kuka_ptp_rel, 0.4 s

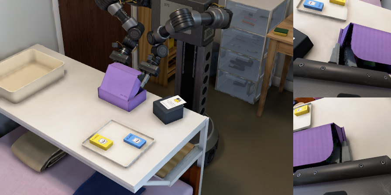R joints 110 3 -129 122 -75 -48 36, 576 -123 933, 79 -3 -61, -3 -100 0, 2. L joints 109 -3 -127 118 -75 -46 34, 575 72 935, 80 -2 -60, -3 -100 0, 14. Torso joints 690. Base. Camera 2022 1154 2124, -66 -48 -58, -59 81 0

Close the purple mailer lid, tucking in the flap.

R: PTP_REL {A1 -0.21, A2 -0.28, A3 -0.02, A4 -0.32, A5 -0.05, A6 0.04, A7 0.01}
R: GRIP(3.1)
L: PTP_REL {A1 8.48, A2 -2.58, A3 -2.98, A4 10.61, A5 1.44, A6 2.75, A7 14.05}
SET_torso({t1 1.5})
